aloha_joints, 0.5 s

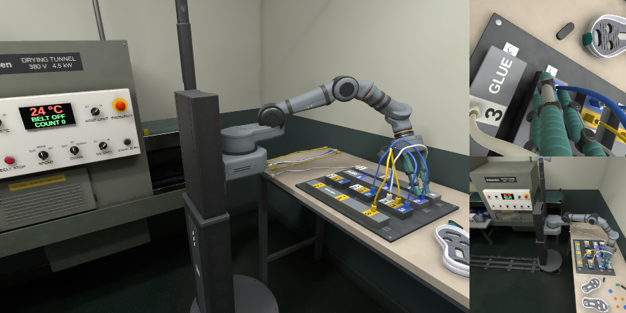R joints -1 32 62 63 -55 60 -8, 595 -397 917, -11 -51 -86, -24 -82 52, 24. Torso joints 793. Base. Camera -355 -874 1385, 39 86 -34, 90 -43 -5
[-0.016, 0.561, 1.083, 1.092, -0.960, 1.052, -0.140, 0.19, 0.793, 0.000, 0.000, 0.000]

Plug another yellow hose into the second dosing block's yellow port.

[-0.059, 0.596, 1.012, 1.152, -0.948, 1.044, -0.109, 0.19, 0.793, 0.000, 0.000, 0.000]
